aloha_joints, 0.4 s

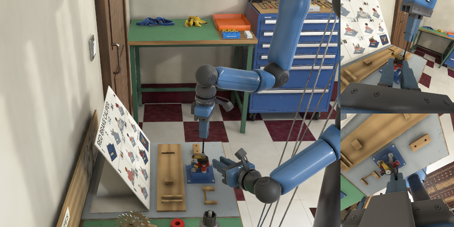R joints -28 3 106 0 -108 50, 404 -45 156, 0 0 -100, -37 -93 0, 4. L joints 22 -19 87 84 -79 68, 367 96 128, 48 -86 -17, -87 -49 0, 20. Torso joints 836. Base. Camera 556 1164 881, -2 -88 -47, -100 3 -1
[0.381, -0.339, 1.513, 1.463, -1.387, 1.195, 0.21, -0.487, 0.044, 1.841, -0.003, -1.885, 0.870, 0.05, 0.836, 0.000, 0.000, 0.000]

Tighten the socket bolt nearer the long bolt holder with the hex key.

[0.381, -0.339, 1.513, 1.463, -1.387, 1.195, 0.21, -0.487, 0.046, 1.838, -0.002, -1.886, 1.744, 0.00, 0.836, 0.000, 0.000, 0.000]
